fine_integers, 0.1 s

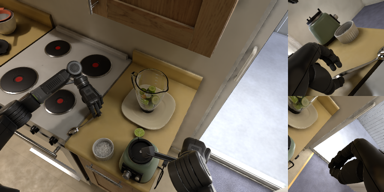R 400 -300 268, 0 -12 -99, 100 7 0, 0, tips 15 42 124, 23 50 126, 6 50 125, -10 42 60, -21 40 55. L 502 149 37, -14 -30 -94, 36 87 -33, 20, tips 15 -29 124, 24 -63 125, 6 -65 125, -10 -40 63, -21 -39 58. Camera 130 -246 883, 55 23 -80, 46 -88 7
40041,-30036,26765,20855,22284,-1316,0,1548,4154,12376,2341,5046,12550,626,4981,12467,-1002,4179,6032,-2120,4030,5469,50233,14872,3686,-5959,-29660,5007,2020,1528,-2889,12381,2434,-6335,12476,587,-6483,12525,-970,-4034,6299,-2138,-3935,5792

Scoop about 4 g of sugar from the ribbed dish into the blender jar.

40054,-30028,26757,20852,22283,-1315,0,1639,4529,12265,2329,4875,12520,607,4801,12380,-1011,4177,6021,-2158,4013,5410,50387,14339,3479,-6172,-29820,2740,2267,1536,-2767,12376,2384,-6564,12518,581,-6537,12527,-972,-4033,6460,-2073,-3924,5826
